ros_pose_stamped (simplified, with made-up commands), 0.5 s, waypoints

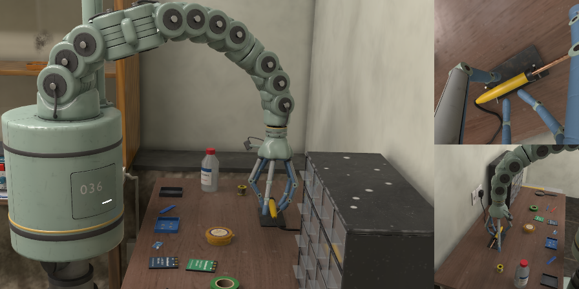R 323 458 46, 7 -6 -100, 67 75 0, 41, tips 0 -26 192, 133 -43 170, 16 22 191, -16 22 191, -133 -43 170. Camera 1235 -693 626, -68 68 -27, 70 71 3
pose: {position: {x: 0.3229, y: 0.4577, z: 0.0459}, orientation: {x: 0.356, y: 0.933, z: -0.016, w: 0.041}}
gripper: {position: 0.0408}
thumb: {thumb_x: 0.0000, thumb_y: -0.0264, thumb_z: 0.1918}
index: {index_x: 0.1331, index_y: -0.0432, index_z: 0.1702}
middle: {middle_x: 0.0156, middle_y: 0.0215, middle_z: 0.1911}
ring: {ring_x: -0.0158, ring_y: 0.0217, ring_z: 0.1909}
little: {little_x: -0.1330, little_y: -0.0432, little_z: 0.1700}

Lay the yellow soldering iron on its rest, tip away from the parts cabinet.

pose: {position: {x: 0.3216, y: 0.4590, z: 0.0928}, orientation: {x: 0.356, y: 0.933, z: -0.016, w: 0.042}}
gripper: {position: 0.0410}
thumb: {thumb_x: 0.0000, thumb_y: -0.0265, thumb_z: 0.1918}
index: {index_x: 0.1377, index_y: -0.0448, index_z: 0.1664}
middle: {middle_x: 0.0157, middle_y: 0.0217, middle_z: 0.1911}
ring: {ring_x: -0.0158, ring_y: 0.0217, ring_z: 0.1919}
little: {little_x: -0.1373, little_y: -0.0450, little_z: 0.1659}
